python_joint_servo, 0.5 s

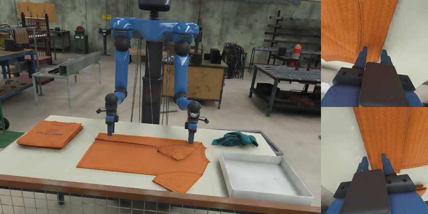R joints -3 2 105 0 -104 -88, 460 -200 30, 7 0 -100, 100 0 7, 41. L joints 15 5 101 1 -103 -105, 469 316 30, 7 0 -100, -100 0 -7, 42. Torso joints 690. Base. Camera 1822 178 736, -94 -5 -35, -7 100 6
right.servo_j([-0.044, 0.039, 1.835, -0.003, -1.807, -1.528])
right.gripper.move(0.041)
left.servo_j([0.260, 0.094, 1.769, 0.015, -1.793, -1.827])
left.gripper.move(0.042)
torso.move(0.690)
base.move(0.000, 0.000, 0.000)

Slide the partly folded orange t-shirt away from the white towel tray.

right.servo_j([-0.044, 0.027, 1.801, -0.003, -1.761, -1.527])
left.servo_j([0.260, 0.089, 1.731, 0.015, -1.748, -1.828])
